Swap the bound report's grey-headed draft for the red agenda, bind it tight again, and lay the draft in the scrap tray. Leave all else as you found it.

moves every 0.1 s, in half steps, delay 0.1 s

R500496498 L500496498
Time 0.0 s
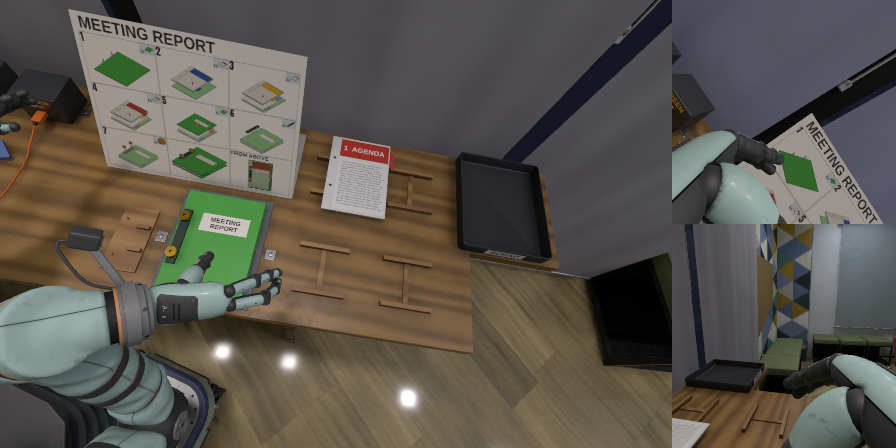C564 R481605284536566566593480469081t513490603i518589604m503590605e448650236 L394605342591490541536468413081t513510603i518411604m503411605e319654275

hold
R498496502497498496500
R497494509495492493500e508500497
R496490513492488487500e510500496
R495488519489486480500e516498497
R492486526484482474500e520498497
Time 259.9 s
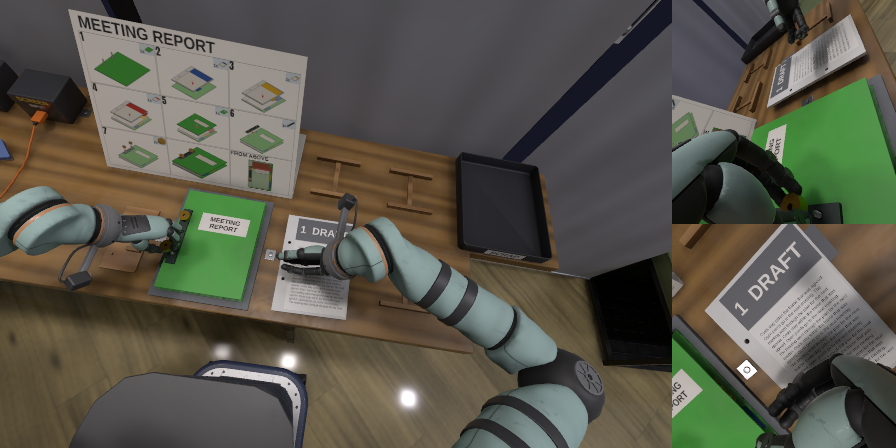C564 R494641299407534513534594495015t513526604i518553605m503553605e584605248 L438651307500600500412500453012t512475604i518452605m502449605e349616271

L501514494500500502500e509524490
L499514494e506522489
L499512494e506520489
L501508496e507518491
L500506498e507516493
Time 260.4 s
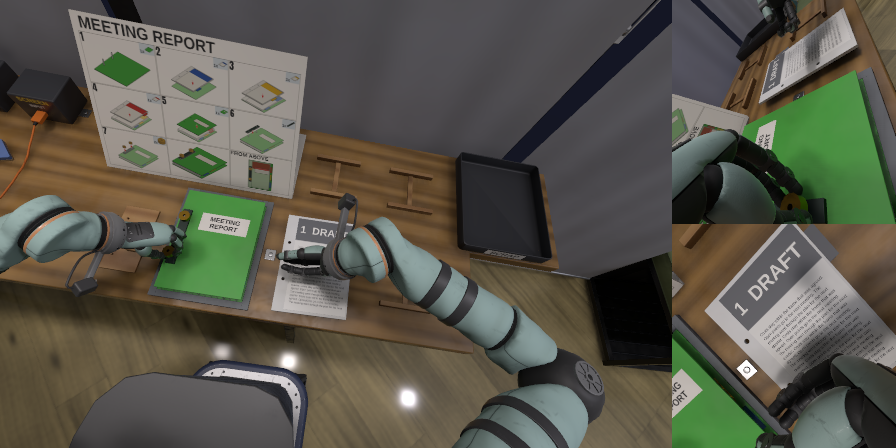C564 R494640299407534513534594495015t513526604i518553605m503553605e584605248 L438655306500600500412499453011t513475604i519452604m502449605e350621269

L500506498
hold
Lt501474489i498511495
hold
hold
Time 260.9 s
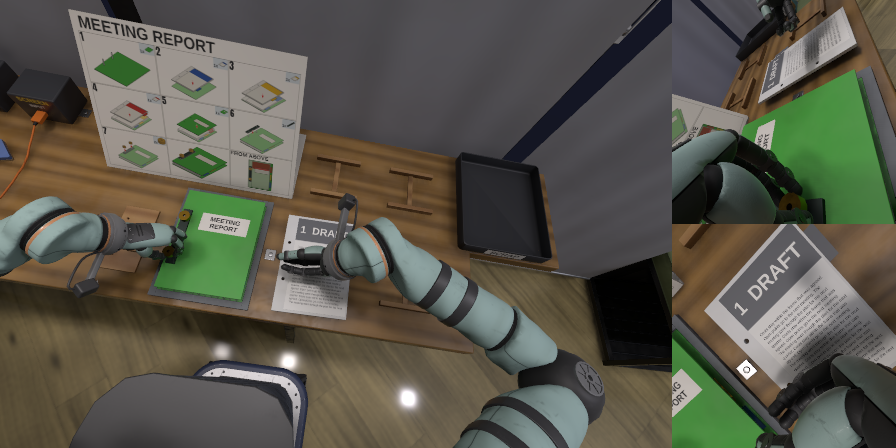C564 R494641299407534513534594495015t513526604i518553605m503553605e584605248 L439655306500600500412500453011t513475604i518452604m502450604e351623268

L500502498
L498498498
L498496500
L500496500
L502498500
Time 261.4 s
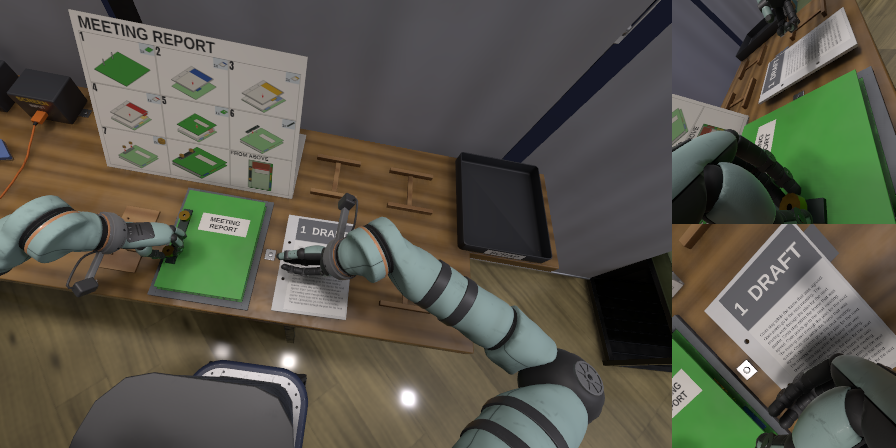C564 R494641299407534513534594495015t513526604i518553605m503553605e584605248 L439655306499600500412499453012t513475604i517451604m502449605e351623268

L502500500
L500502500
L500504498
L500504498
L500502498
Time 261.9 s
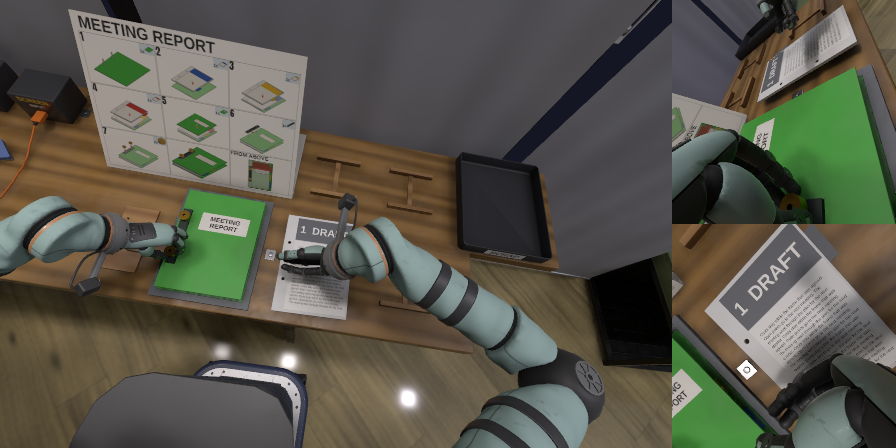C564 R494640299407534513534594495015t513526604i518553605m503553605e584605248 L439656306499600500412499453011t513475604i517451604m502449605e351623268

L500502498
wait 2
L500502498500544500500t500477491i500511496
L499502496500588500500t499479492i500510497m502511495
L497502496500602500500t499480492i499509497m502510495
L499502496498602500500t499481493i499508497
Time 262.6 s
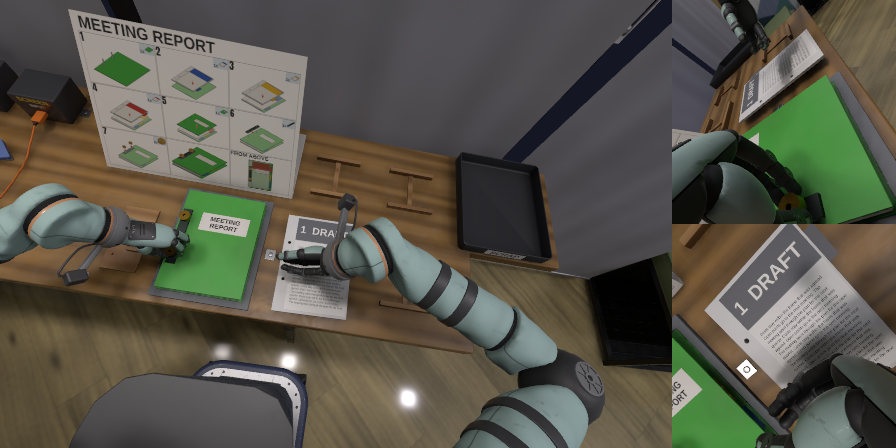C564 R494640299407534513534594495015t513526604i518553605m503553605e584605248 L439656306499600500401499484011t513475604i518452604m502450605e351619272

L499500496498604500500m501510496
L499500496498604498500i500507497m501509496
L499500496498606498500t500481494i499506498m501508497
L499500496500606500500
L499500496500604500500i499505498
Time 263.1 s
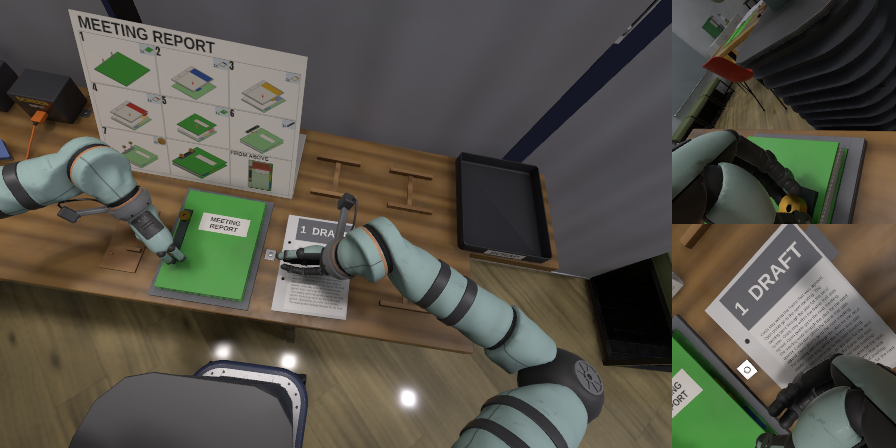C564 R494641299407534513534594495015t513526604i518553605m503553605e584605248 L438657306500600500432500574012t512476604i518453604m504450604e362608288

L499500496500604500500
L499500496500604502500
L499500496498604502500
L499500496498606502500
L499500496500606502500
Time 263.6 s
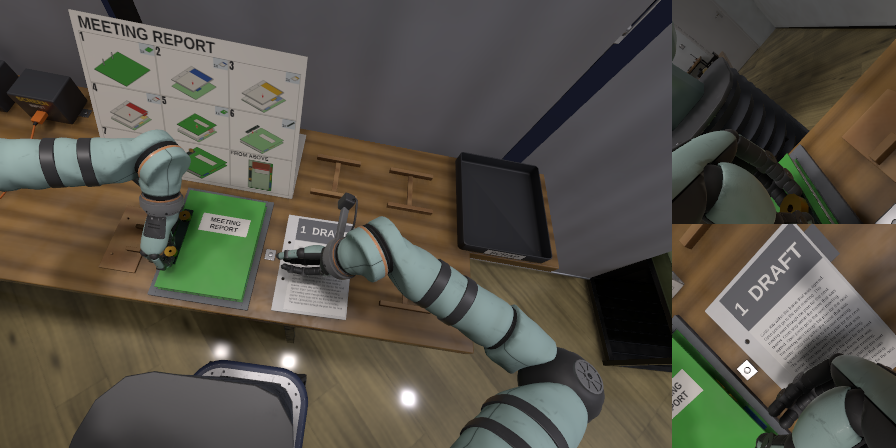C564 R494641299407534513534594495015t513526604i518553605m503553605e584605248 L437657306500600500524500597013t513477604i517452604m504451604e382593302

L499500496500604500500
L499500496498604500500
L499500496498604502500e552458506
L499500496500606502500
L499500496500606502500
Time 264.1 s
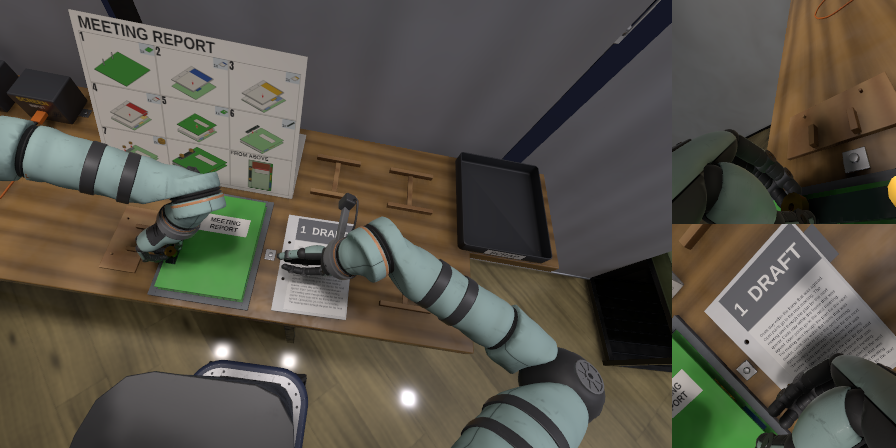C564 R495641299407534513533594495015t513526604i518553605m503553605e584605248 L437657307500600500594500534013t515476604i518451604m504451604e398578306

L499500496498604502500
L499500494498604500500t496481493m500507497
L497500494500604500500e501464494
L497500496500604500500
L497500494498598502500
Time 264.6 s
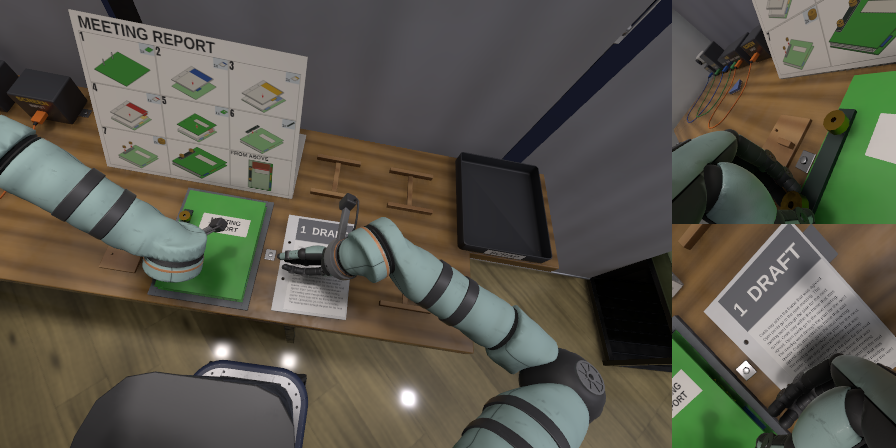C564 R495641299407534513533594495015t513526604i518553605m503553605e584605247 L438656308500600501580500439012t515475604i518450605m504450605e403565305

L497500494498560502500
L495500495500520500500t495483494i499510497
hold
hold
L493500497500498500500t496487496i500507498m500507497
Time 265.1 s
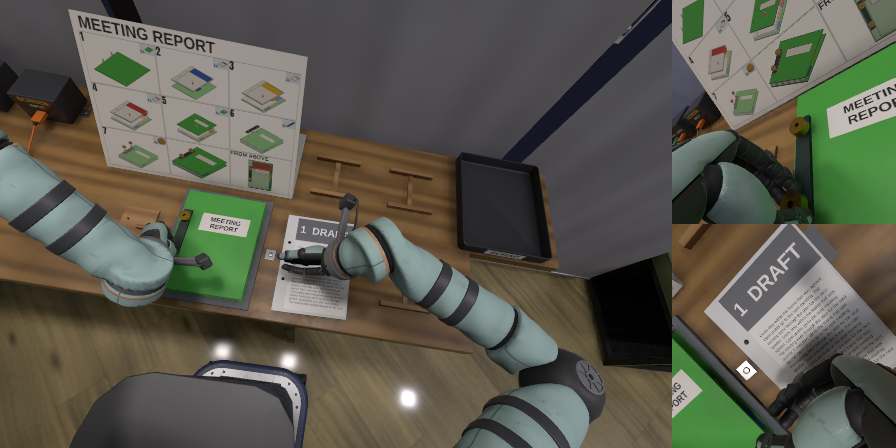C564 R495641299407534513533594495015t513526604i518553605m503553605e584605247 L439656307500600500544500410012t514474604i517449605m504449605e401560304

L493500497500496500500t499496499i500502499m500503499
L493500495498496500500t501500500i500499500m500499500
L495500495498488500500t500501500i500498500
L495500497500454500500t500502500i500498500m500498500
L496500499502418500500t499502500i500498500m500498500e513538508
